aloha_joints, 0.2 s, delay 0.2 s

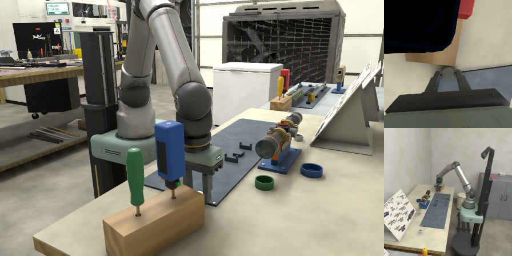R joints 35 35 -1 98 5 48 55, 474 -305 21, 1 6 -100, -100 8 0, 39. Torso joints 470. Base. Camera 785 -859 378, -48 82 -30, 87 50 -2
[0.618, 0.613, -0.021, 1.715, 0.087, 0.846, 0.951, 0.36, 0.470, 0.000, 0.000, 0.000]

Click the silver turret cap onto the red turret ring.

[0.617, 0.625, -0.021, 1.721, 0.089, 0.828, 0.951, 0.36, 0.470, 0.000, 0.000, 0.000]
